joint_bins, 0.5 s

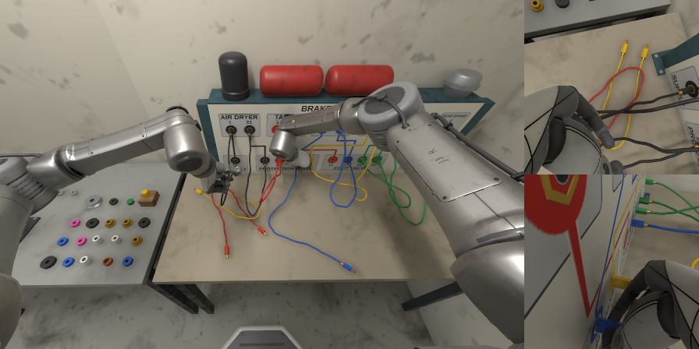R joints 88 24 -115 57 -105 65 -14, 767 -148 90, 48 16 -86, -3 -98 -20, 1, tips 18 39 121, 19 65 123, 7 48 68, -11 47 60. L joints 57 52 -53 118 -118 82 0, 555 80 240, 43 -71 -56, 1 -62 79, 7, tips 17 -34 123, 18 -68 124, 7 -47 80, -10 -43 72. Torso joints 826. Base. Head -1 47. Camera 136 0 704, 68 -1 -73, -1 -100 0

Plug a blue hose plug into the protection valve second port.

129 129 128 130 128 128 129 14 128 125 129 128 131 128 128 128 128 128 128 128 128 128 128 129 128 128 129 17 128 128 128 128 128 128 128 128 128 128 128 128 128 128 128 128 128 128
